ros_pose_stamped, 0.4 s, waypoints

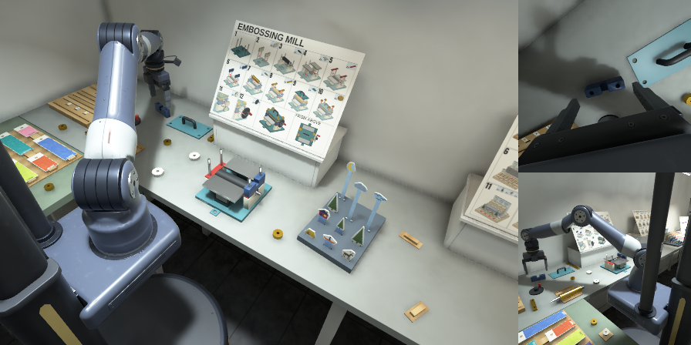R 565 382 55, 0 0 -100, -23 -97 0, 100. Base. Camera -202 -535 702, 65 38 -66, 54 -84 5
pose: {position: {x: 0.5652, y: 0.3816, z: 0.0555}, orientation: {x: 0.993, y: -0.116, z: -0.002, w: 0.000}}
gripper: {position: 0.1002}
base: {forward: 0.0000, left: 0.0000, turn_left: 0.000}

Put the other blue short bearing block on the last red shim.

pose: {position: {x: 0.5651, y: 0.3802, z: 0.0181}, orientation: {x: 0.993, y: -0.116, z: 0.000, w: -0.003}}
base: {forward: 0.0000, left: 0.0002, turn_left: 0.000}
